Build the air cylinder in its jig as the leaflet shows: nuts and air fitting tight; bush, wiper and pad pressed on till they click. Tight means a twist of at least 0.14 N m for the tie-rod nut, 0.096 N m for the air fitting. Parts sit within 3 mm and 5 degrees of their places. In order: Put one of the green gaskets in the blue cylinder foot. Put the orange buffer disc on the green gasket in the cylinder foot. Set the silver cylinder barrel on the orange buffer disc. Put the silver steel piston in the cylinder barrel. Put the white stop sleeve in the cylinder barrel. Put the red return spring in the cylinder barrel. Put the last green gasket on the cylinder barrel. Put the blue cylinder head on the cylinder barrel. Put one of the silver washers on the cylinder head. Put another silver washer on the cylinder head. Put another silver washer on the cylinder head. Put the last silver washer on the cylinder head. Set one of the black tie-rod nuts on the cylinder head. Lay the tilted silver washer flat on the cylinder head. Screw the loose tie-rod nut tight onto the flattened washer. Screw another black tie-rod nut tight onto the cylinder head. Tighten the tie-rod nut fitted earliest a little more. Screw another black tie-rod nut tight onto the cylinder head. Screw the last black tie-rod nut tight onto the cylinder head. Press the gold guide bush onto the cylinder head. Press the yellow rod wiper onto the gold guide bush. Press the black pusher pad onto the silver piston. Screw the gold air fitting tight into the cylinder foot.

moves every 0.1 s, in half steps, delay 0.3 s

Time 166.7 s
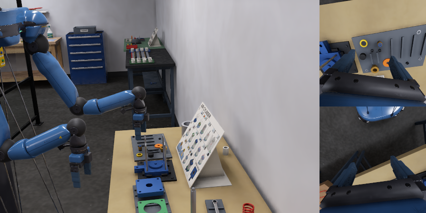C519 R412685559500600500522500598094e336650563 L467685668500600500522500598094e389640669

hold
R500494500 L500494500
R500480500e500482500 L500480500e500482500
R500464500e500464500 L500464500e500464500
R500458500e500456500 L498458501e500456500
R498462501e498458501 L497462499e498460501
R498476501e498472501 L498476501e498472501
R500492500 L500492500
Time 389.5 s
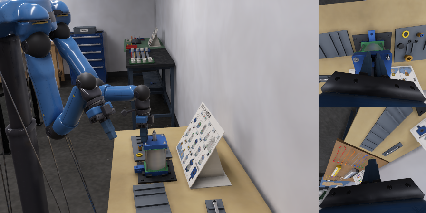C519 R450631542541586470560500580000e382640592 L474669619500600500518500598012e412616670

hold
L497488499
L498474504
L500464514
L499464527
L497476543
L495492551
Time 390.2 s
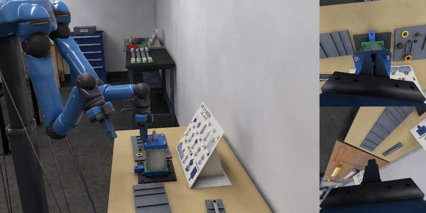C519 R450632542541586470560500580000e382640592 L474666620500600500518500598012e412617671

L495508537
L499516517
L500512504
hold
hold
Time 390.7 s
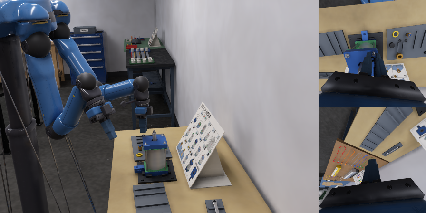C519 R450631542541586470560500580000e382640592 L473663630500600499518501598012e410621676

hold
hold
L498504501
L498510501
L500512500
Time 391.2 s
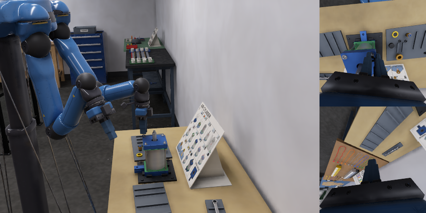C519 R450632542541586470560500580000e382640592 L473664630500600500518500598012e410621676

L500510500
L500500500
hold
hold
hold
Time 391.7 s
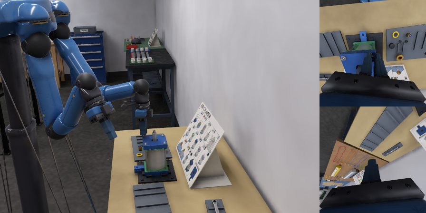C519 R450631542541586470560500580000e382640592 L473666630500600500518500598012e409621676

hold
L498500501
hold
hold
L500502500
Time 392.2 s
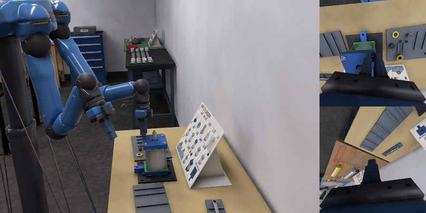C519 R450632542541586470560500580000e382640592 L473666630500600500518500598012e410621676

L500504500
L498508501
L498512501
L498514501
hold
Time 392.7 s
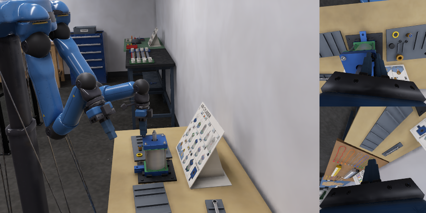C519 R450631542541586470560500580000e382640592 L473666630500600500518500598012e409622677

L503500501
L501500502
L500502500
hold
hold
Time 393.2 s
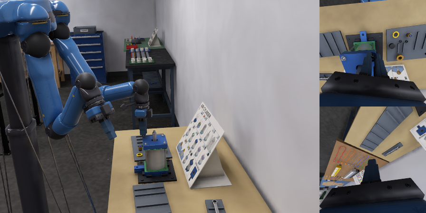C519 R450631542541586470560500580000e382640593 L473666630500600499518501598012e409622677

hold
hold
hold
L498504501
L498508501
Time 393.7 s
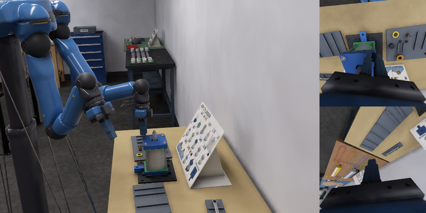C519 R450631542541586470560500580000e382640592 L473666630500600500518500598012e409622677

L498512501
L500500500
hold
hold
hold
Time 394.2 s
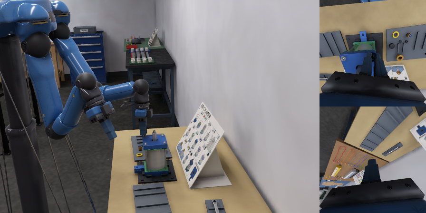C519 R450631542541586470560500580000e382640592 L473666630500600499518501598012e409622677

hold
hold
hold
hold
L503502501
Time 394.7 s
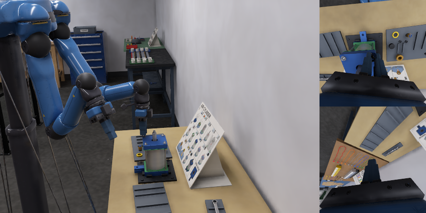C519 R450631542541586470560500580000e382640592 L473666630500600500518500598012e409622677

L503504501
L501506502
hold
L499504503
L498504504
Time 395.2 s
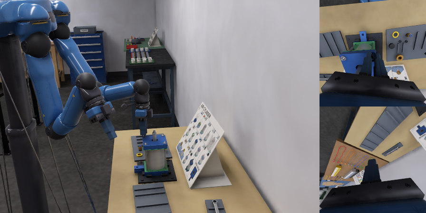C519 R450631542541586470560500580000e382640592 L473666630500600500518500598012e410621677

L497504502
L497504499
L496504498
L498504497
hold
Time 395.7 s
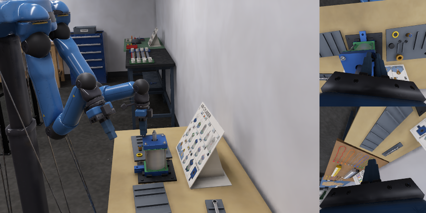C519 R450632542541586470560500580000e382640592 L473666631500600499518501598012e409622677

L502504499
L503504501
L502504503
hold
L499506503
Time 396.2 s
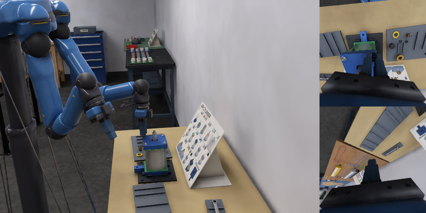C519 R450631542541586470560500580000e382640592 L473666630500600500518500598012e410621676

hold
hold
L502504499
L504504500
L504504502
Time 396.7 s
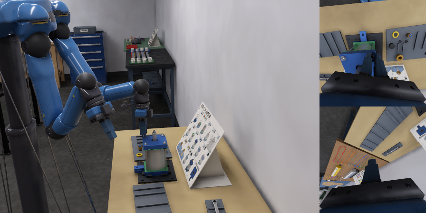C519 R450631542541586470560500580000e382640592 L473666630500600499518501598012e409622677

L500506504
L496504505
L495504503
L493504500
L492504498
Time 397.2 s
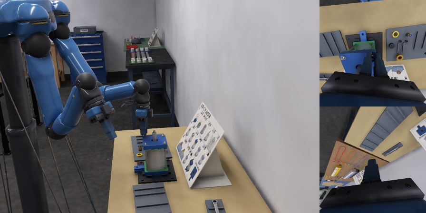C519 R450631542541586470560500580000e382640592 L473666631500600499518501598012e409622677

L495506496
L500506496
L502506496
L504506500
L504504502
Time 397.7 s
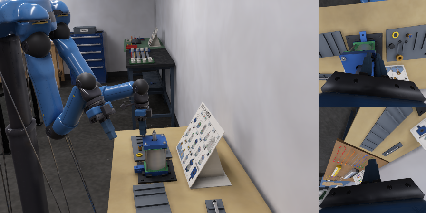C519 R450631542541586470560500580000e382640592 L472666630500600499518501598012e409622677

L503504505
L500504504
L498504504
hold
hold
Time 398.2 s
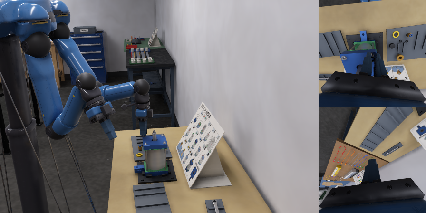C519 R450631542541586470560500580000e382640592 L473666630500600500518500598012e410621676

L497504499
hold
hold
L498498501
L498492501
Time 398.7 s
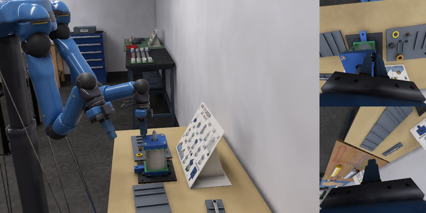C519 R450631542541586470560500580000e382640592 L473666630500600499518501598012e409622677

L500492500
L500494500
hold
hold
L502494482
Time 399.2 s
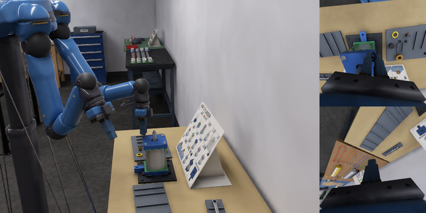C519 R450632542541586470560500580000e382640592 L473665630500600500518500598012e409622676

L504490462
L504488452502500499500
L503494453
L501510468
L501524487
